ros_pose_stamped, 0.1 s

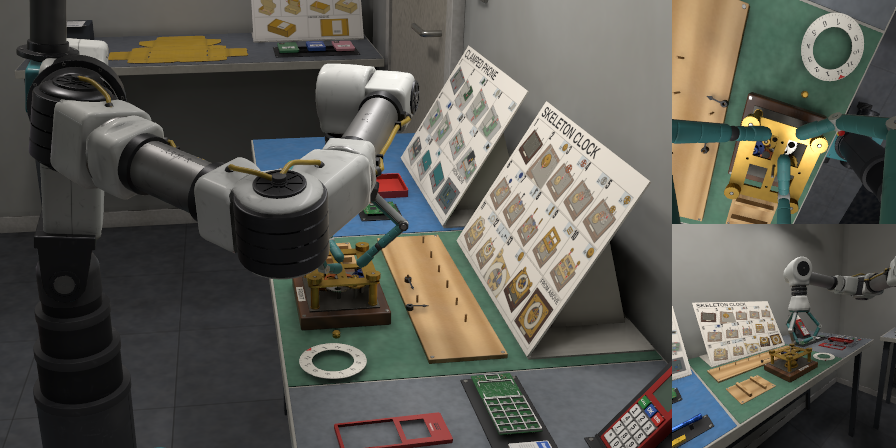R 430 -186 73, 0 0 -100, -96 27 0, 31, tips 0 -22 167, 19 10 168, -19 11 168. Camera 180 -1413 683, 17 91 -38, 98 -19 -1
pose: {position: {x: 0.4305, y: -0.1863, z: 0.0726}, orientation: {x: 0.606, y: -0.796, z: 0.002, w: 0.001}}
gripper: {position: 0.0311}
thumb: {thumb_x: 0.0000, thumb_y: -0.0221, thumb_z: 0.1670}
index: {index_x: 0.0189, index_y: 0.0105, index_z: 0.1676}
middle: {middle_x: -0.0193, middle_y: 0.0109, middle_z: 0.1675}

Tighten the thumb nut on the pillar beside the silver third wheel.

pose: {position: {x: 0.3903, y: -0.1842, z: 0.0642}, orientation: {x: 0.748, y: -0.664, z: 0.002, w: 0.000}}
gripper: {position: 0.0315}
index: {index_x: 0.0190, index_y: 0.0106, index_z: 0.1677}
middle: {middle_x: -0.0192, middle_y: 0.0108, middle_z: 0.1676}
